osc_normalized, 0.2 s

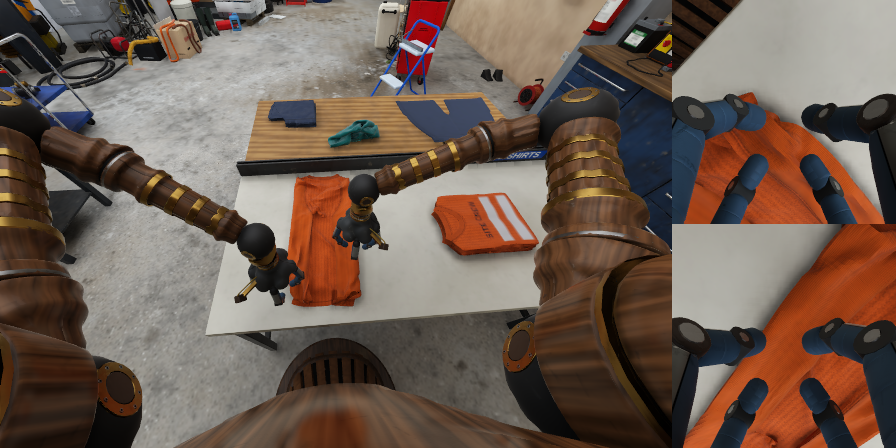R 499 -109 114, 1 0 -100, 22 98 1, 49, tips 0 -35 179, 34 0 179, 0 34 179, -35 0 179. L 381 151 96, 0 0 -100, -7 100 0, 49, tips 0 34 179, 34 0 179, 0 -34 179, -35 0 179. Base. Head -5 55. Camera 109 -6 814, 57 -5 -82, -9 -100 0

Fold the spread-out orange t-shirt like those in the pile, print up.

[-0.186, -0.053, -0.025, 0.000, 0.008, 0.075, 0.50, 0.000, 0.000, 0.000, 0.000, 0.000, 0.000, 0.000, 0.000, 0.000, 0.000, 0.000, 0.000, -0.012, -0.018, -0.011, 0.000, 0.002, -0.043, 0.50, 0.000, 0.000, 0.000, 0.000, 0.000, 0.000, 0.000, 0.000, 0.000, 0.000, 0.000, 0.000, 0.000, 0.000, 0.000, 0.000, 0.000]
